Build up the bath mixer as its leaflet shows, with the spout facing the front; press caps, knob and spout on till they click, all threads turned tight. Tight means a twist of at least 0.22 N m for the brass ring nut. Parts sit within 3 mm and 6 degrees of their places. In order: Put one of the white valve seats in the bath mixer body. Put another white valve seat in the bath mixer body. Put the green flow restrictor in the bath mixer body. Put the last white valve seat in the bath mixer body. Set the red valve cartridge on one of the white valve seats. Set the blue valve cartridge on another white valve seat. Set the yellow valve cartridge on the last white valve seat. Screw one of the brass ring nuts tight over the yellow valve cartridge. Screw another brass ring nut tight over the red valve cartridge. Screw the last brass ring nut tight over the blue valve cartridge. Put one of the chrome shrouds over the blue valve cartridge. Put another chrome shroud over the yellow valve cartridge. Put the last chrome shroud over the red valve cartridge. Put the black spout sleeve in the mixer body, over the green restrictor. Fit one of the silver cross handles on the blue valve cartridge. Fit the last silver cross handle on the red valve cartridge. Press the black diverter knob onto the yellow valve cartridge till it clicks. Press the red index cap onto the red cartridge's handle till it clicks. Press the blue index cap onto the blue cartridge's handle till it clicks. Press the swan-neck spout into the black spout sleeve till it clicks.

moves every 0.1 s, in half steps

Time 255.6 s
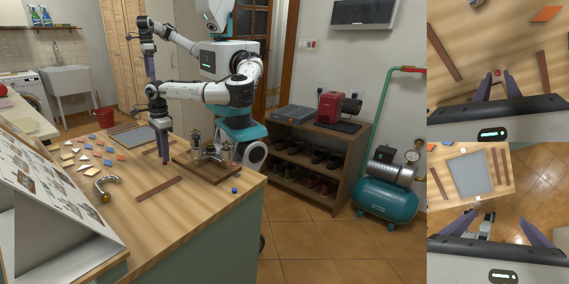C525 R417561573500600500461500592128e430505646 L451617452500600500446500584035e521546425

L500536500500500500475
L500528500
hold
hold
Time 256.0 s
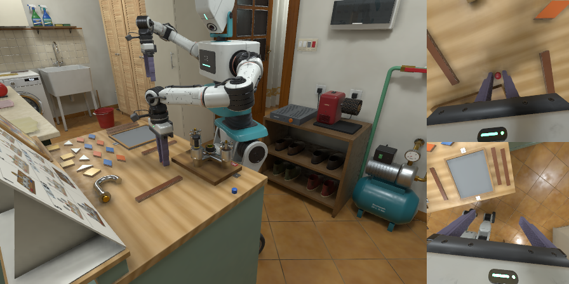C525 R417561573500600500461500592128e430505646 L451622453500600500446500584018e520548425

hold
hold
hold
hold
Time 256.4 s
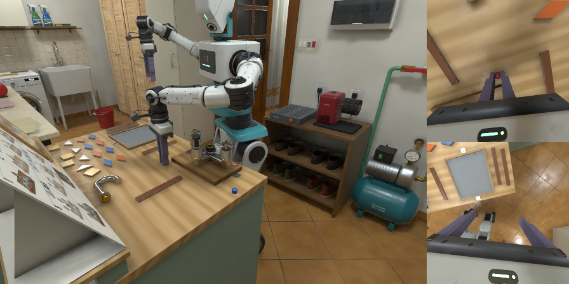C525 R417561573500600500461500592128e430505646 L451622453500600500446500584017e520548425

L500470500500500500490e499484498
L500440500e502472496
L500414500e502466496
L503400501
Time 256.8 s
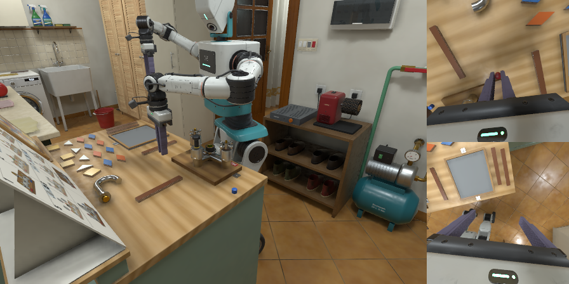C525 R417561573500600500461500592128e430505646 L451608452500600500446500584017e521543425

L513394498
L525398495
L550414488
L574436481
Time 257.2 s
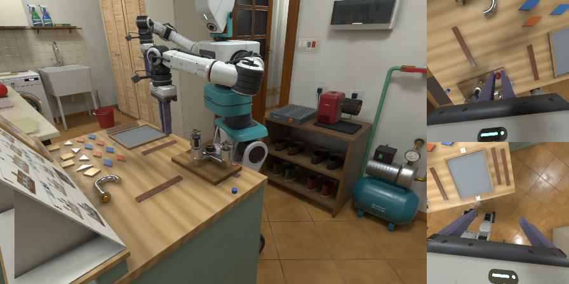C525 R417561573500600500461500592128e430505646 L459587451499600499446500584017e525536423

L594460478
L604480476
L606490475
L606494475
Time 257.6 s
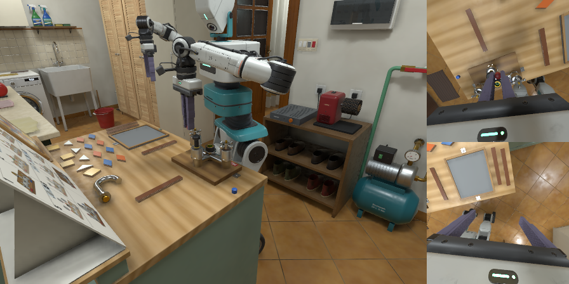C525 R417561573500600500461500592128e430505646 L479583446499600499446500584017e547535423

L609496475
L609496475
L606496475
L598500477e600512548
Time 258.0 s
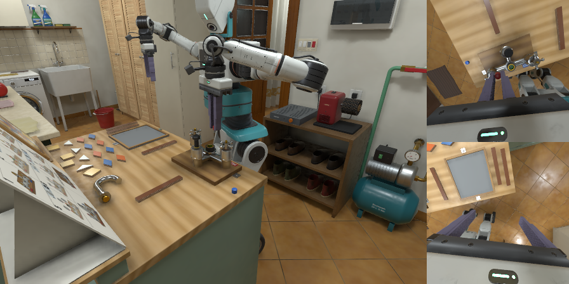C525 R417561573500600500461500592128e430505646 L502581441499600500446500584017e573536430

L566520484e573512540
L533538492e541506525
L511532498e518500509
L502516499
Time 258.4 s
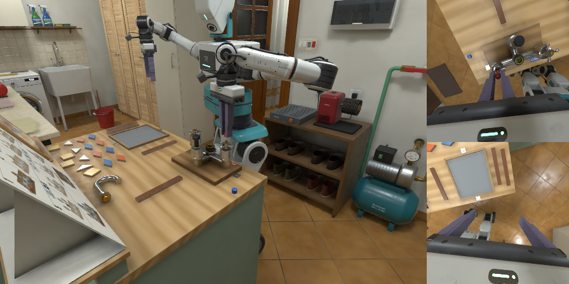C525 R417561573500600500461500592128e430506646 L511587439500600500446500584017e584538437

hold
hold
hold
L497508499
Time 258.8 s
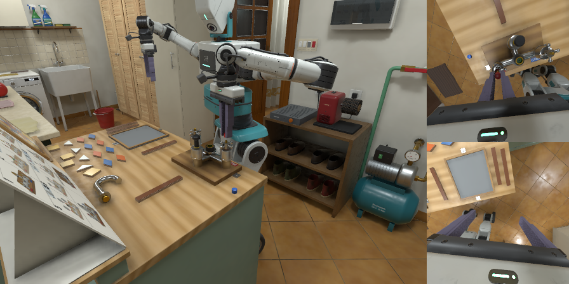C525 R417561573500600500461500592128e430506646 L511588438500600500446500584017e584537437

L497518499
L500526500
L502528499
L500522500
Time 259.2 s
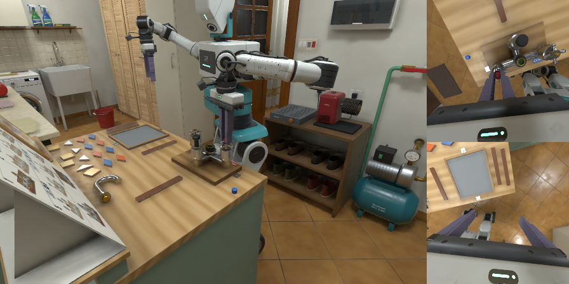C525 R417561573500600500461500592128e430506646 L511593438500600500446500584017e585537438

L500516500
L500512500
hold
hold
